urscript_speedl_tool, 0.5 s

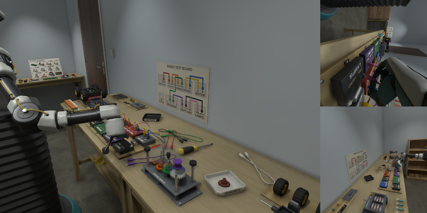R -190 465 981, 46 60 65, -78 -7 62, 0, tips 19 36 106, 19 56 108, 7 45 62, -10 44 56, -23 43 51. Base. Camera 533, -1 31 95, 100 3 0

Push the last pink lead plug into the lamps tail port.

speedl(in_tool([0.006, -0.009, 0.011, -0.02, -0.24, 0.00]), a=5)
rq_move(253)
set_thumb([0.000, 0.000, 0.000])
set_index([0.000, 0.000, 0.000])
set_middle([0.000, 0.000, 0.000])
set_ring([0.000, 0.000, 0.000])
set_little([0.000, 0.000, 0.000])
set_base([0.000, 0.000, 0.000])
